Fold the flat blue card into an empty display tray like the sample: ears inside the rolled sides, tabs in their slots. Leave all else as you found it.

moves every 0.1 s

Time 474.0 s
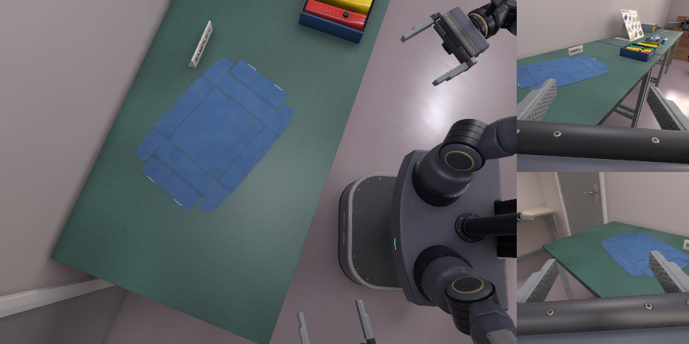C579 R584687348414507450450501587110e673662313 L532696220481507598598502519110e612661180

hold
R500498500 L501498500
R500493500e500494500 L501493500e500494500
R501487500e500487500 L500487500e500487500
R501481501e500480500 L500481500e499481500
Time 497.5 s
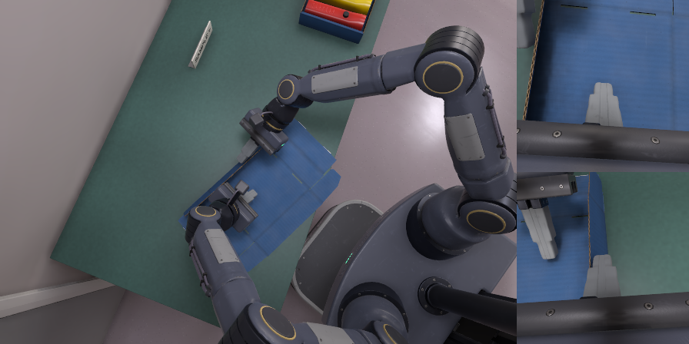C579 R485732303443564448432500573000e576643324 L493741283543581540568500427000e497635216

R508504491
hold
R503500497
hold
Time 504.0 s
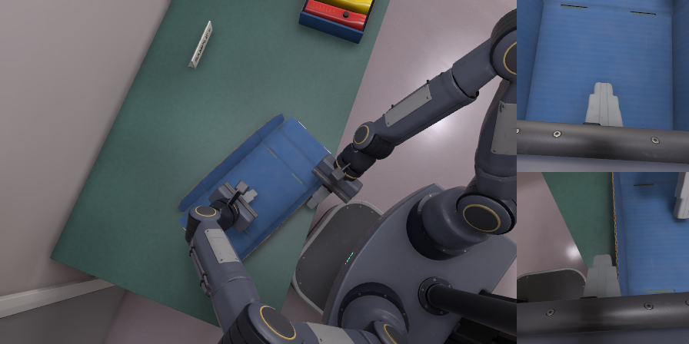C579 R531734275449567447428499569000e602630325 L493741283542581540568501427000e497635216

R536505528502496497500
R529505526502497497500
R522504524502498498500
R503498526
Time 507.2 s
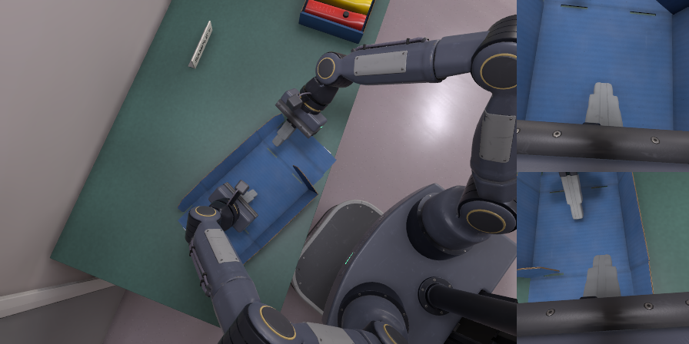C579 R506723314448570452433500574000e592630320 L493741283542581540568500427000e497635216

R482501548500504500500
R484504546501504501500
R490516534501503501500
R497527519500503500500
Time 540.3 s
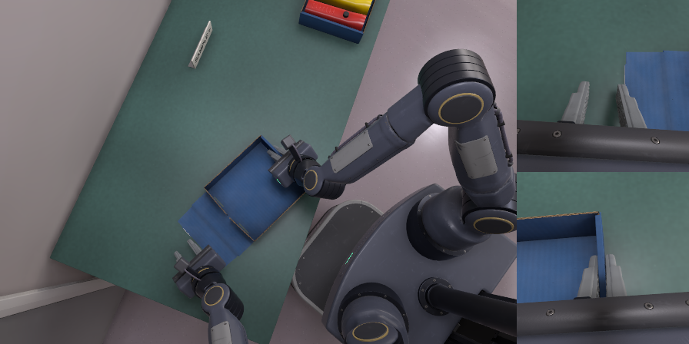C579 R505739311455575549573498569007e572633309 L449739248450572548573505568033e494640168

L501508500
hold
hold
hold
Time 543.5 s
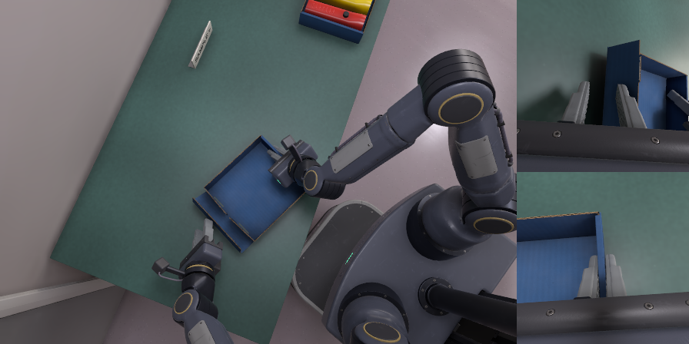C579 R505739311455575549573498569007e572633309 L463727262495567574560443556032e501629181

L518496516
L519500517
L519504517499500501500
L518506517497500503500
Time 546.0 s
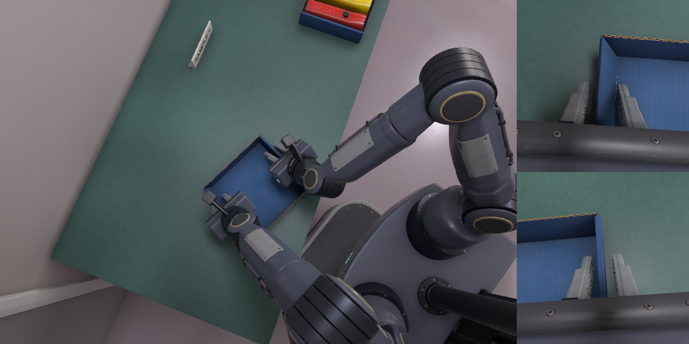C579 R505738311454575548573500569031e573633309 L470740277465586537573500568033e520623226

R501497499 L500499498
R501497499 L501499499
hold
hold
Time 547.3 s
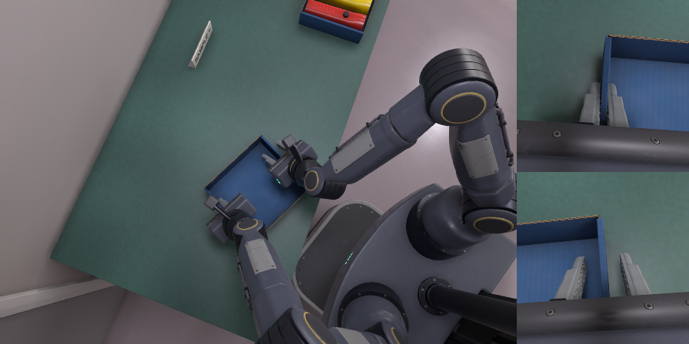C579 R505737311454574549573500568041e573633308 L470741277461582541572500569006e508625215

L495501505509501510500
L495502505511501511500
L495503504509501509500
L496505503
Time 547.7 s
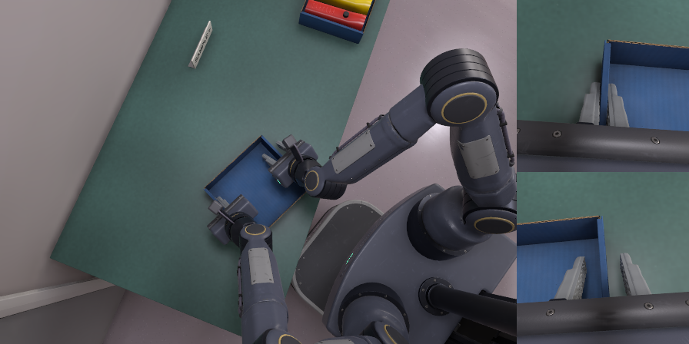C579 R505738311454574549573500568041e573633308 L469739277456576547573499569007e501629208

L496506502505500505506
L497507502504500506500
hold
hold
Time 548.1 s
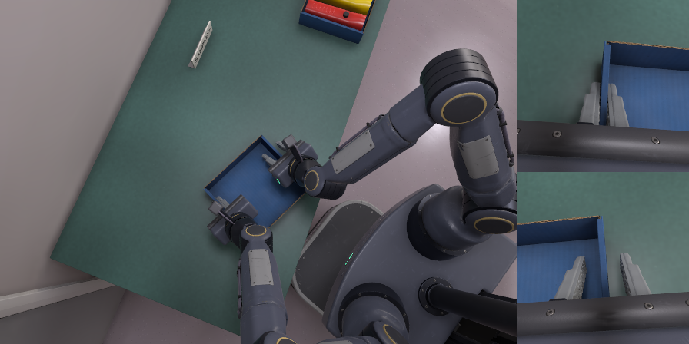C579 R505738311454574549573500568041e573633308 L469739278456576548573499569007e501629208

hold
hold
hold
R501490499 L497502502503500505534
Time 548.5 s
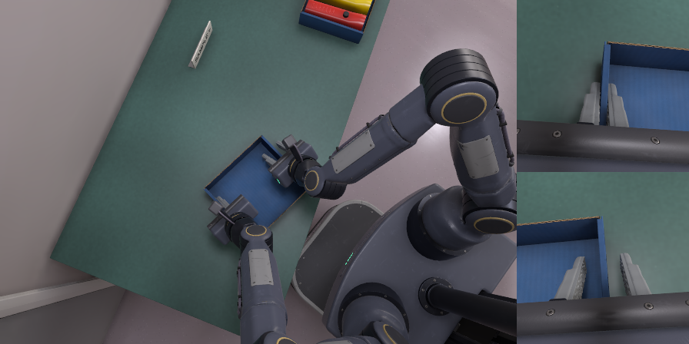C579 R505737311454574549573500568041e573633308 L469739278456576548573499569007e501629208

R502480498501500500500 L498498502502500504500
R504470497502500501500 L498496502502500503500
R507465496502500502500 L499496501
R513461496502500502500 L500497500
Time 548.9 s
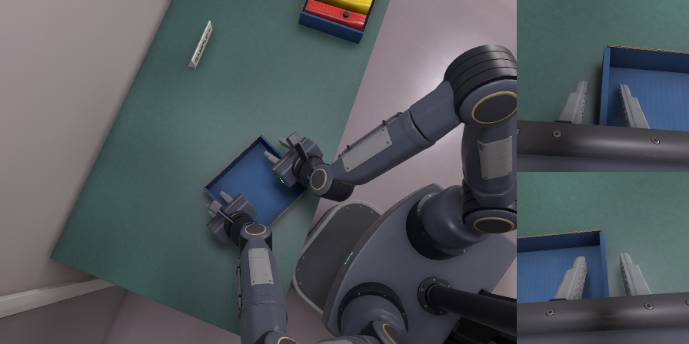C579 R507725310453572551573500568041e580627306 L469738278455575548573500569041e502628208

R519460496502500502500 L501495500
R527461496 L502487499
R532466497501500501500 L503479498
R532471497502500502500 L504471497501500502500
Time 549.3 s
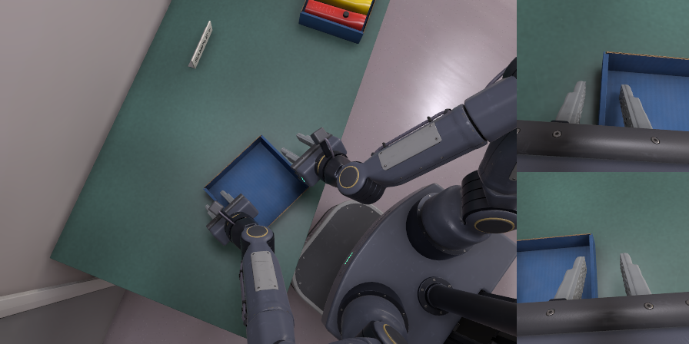C579 R517710308451570552573500569041e597618304 L469733277454574549573500569041e505626205

R528477498 L504466494502500502500
R522482498502500501500 L503461488502500502500
R517486498501500501500 L504459481502500502500
R510493499 L503462474
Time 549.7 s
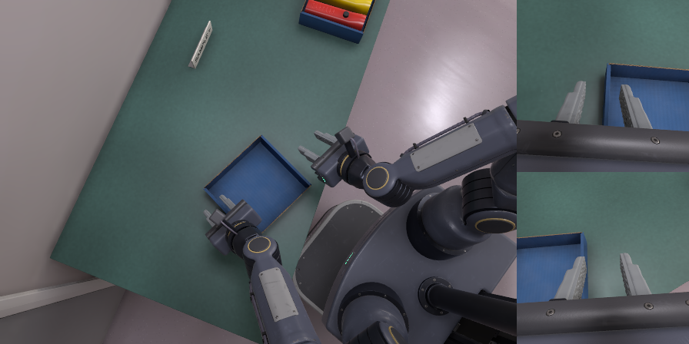C579 R526703307450568553573500569041e610615301 L470717272452571551573500569041e517617196

L503465469501500501500
L502471470502500502500
L502477474
L502482478501500501500
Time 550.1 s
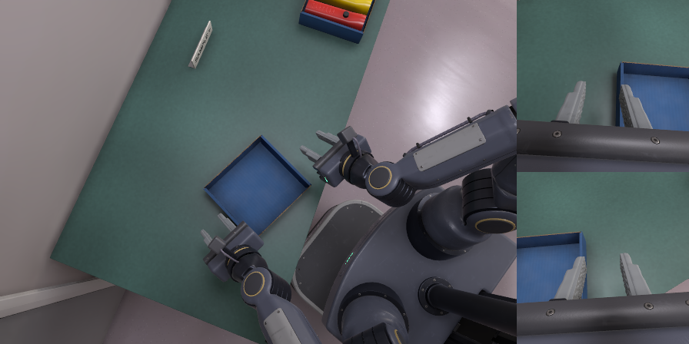C579 R526703308450568553573500569041e612614301 L471706260450569553573500569041e531614181

L502486484501501501500
L501492490
hold
hold
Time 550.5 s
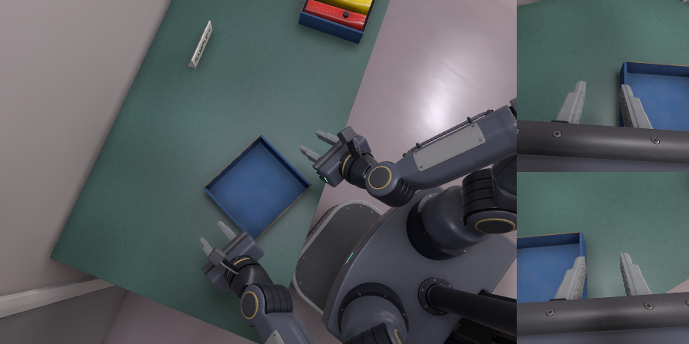C579 R526703308450568553573500569041e611614301 L471703257450568554573500568041e534614175

hold
R501499499
hold
hold
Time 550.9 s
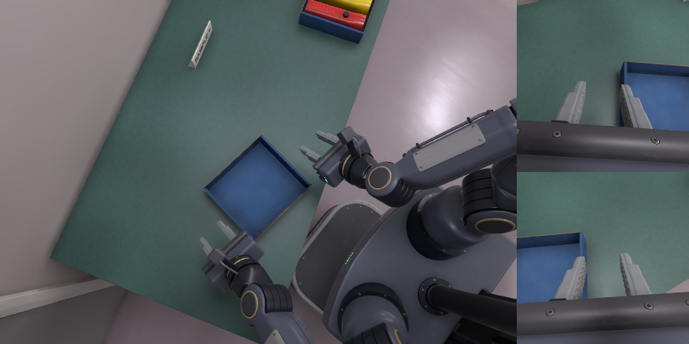C579 R526703307450568553573500569041e611614301 L471703257450568553573500568041e534614175

hold
hold
hold
hold
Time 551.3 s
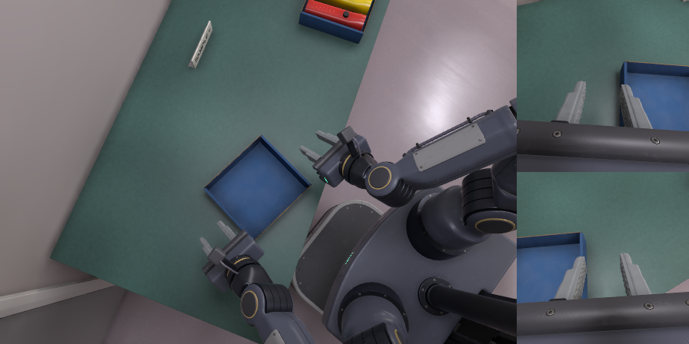C579 R526703307450568553573500569041e611614301 L471703257450568553573500568041e534614175

done
